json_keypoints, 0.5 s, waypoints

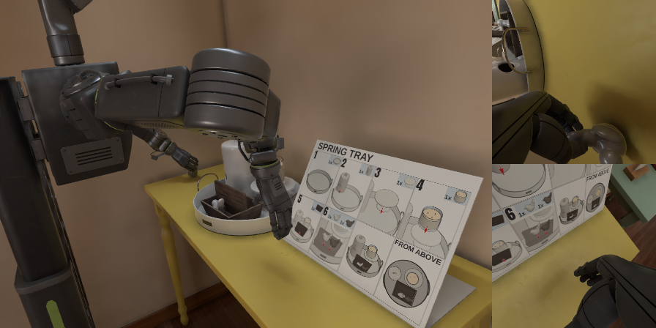R 366 -273 155, -8 52 -85, 21 -83 -52, 81, tips 13 -11 103, 18 89 104, 3 89 105, -11 90 102, -24 88 86. L 456 492 54, 69 30 -66, -11 94 31, 11, tips 12 -28 104, 18 -51 106, 4 -52 105, -11 -46 102, -23 -48 92. Base. Camera 9 -846 517, 45 83 -32, 86 -50 -10
{"right": {"points": [376.5, -334.6, 257.3, 355.7, -231.2, 181.2, 377.1, -314.3, 128.8], "thumb": [12.9, -10.7, 102.9], "index": [18.2, 89.1, 104.2], "middle": [3.3, 89.5, 105.4], "ring": [-10.5, 90.2, 102.0], "little": [-23.5, 88.0, 85.6]}, "left": {"points": [373.4, 455.8, 133.2, 454.3, 506.3, 58.8, 457.8, 477.1, 49.2], "thumb": [12.5, -28.0, 104.3], "index": [18.0, -51.1, 105.5], "middle": [3.7, -52.0, 105.0], "ring": [-11.0, -46.5, 102.3], "little": [-23.2, -47.9, 91.6]}, "base": [0.0, 0.0, 0.000]}

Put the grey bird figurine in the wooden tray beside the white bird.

{"right": {"index": [18.1, 88.3, 104.3], "middle": [3.3, 89.3, 105.2], "ring": [-10.5, 90.4, 102.0], "little": [-23.4, 88.0, 85.7]}, "left": {"points": [373.6, 455.0, 161.2, 455.1, 500.3, 85.1, 457.3, 481.4, 78.9], "thumb": [14.6, -42.3, 99.8], "index": [17.6, -42.9, 102.1], "middle": [3.5, -47.8, 103.3], "ring": [-11.0, -46.8, 102.3], "little": [-23.2, -48.2, 91.6]}, "base": [0.0, 0.1, 0.000]}
